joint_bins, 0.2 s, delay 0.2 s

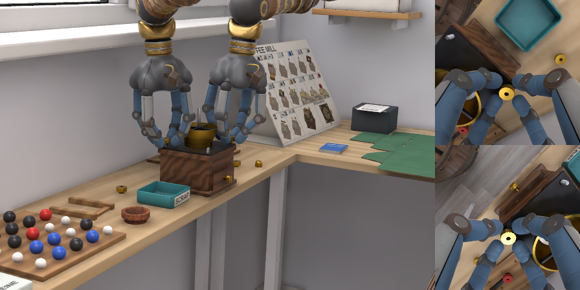R joints 34 48 -110 105 40 -82 88, 491 28 115, 7 6 -100, 99 -13 7, 27, tips 0 -22 178, 23 -1 179, -1 24 178, -22 1 178. L joints 42 54 -104 90 59 -78 -42, 610 120 114, -7 -6 -100, 12 99 -7, 27, tips 0 23 179, 24 0 179, 0 -23 178, -24 0 178. Torso joints 544. Camera 7 1529 461, 32 -92 -23, -94 -33 4

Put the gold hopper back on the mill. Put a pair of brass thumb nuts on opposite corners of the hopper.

129 132 129 136 131 125 121 35 128 129 129 126 128 128 128 126 128 130 128 128 130 129 132 134 129 121 140 35 128 127 128 126 128 128 128 130 128 129 128 128 128
